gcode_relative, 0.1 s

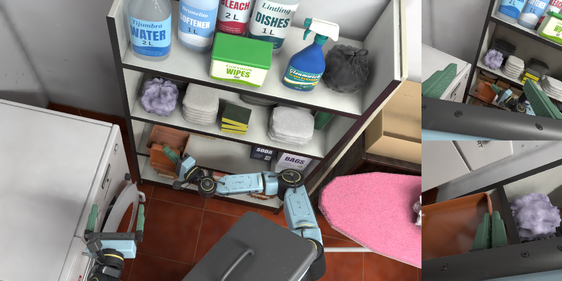R 612 -115 307, 97 23 -4, 6 -11 99, 4. L 400 160 655, 80 -57 -21, -56 -82 10, 110. Camera 81 207 1694, 31 -32 -90, -56 -83 10

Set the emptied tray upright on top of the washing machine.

T1 G91 G1 X-7.9 Y6.8 Z13.0 A2.5 B3.0 C0.1 S0.0
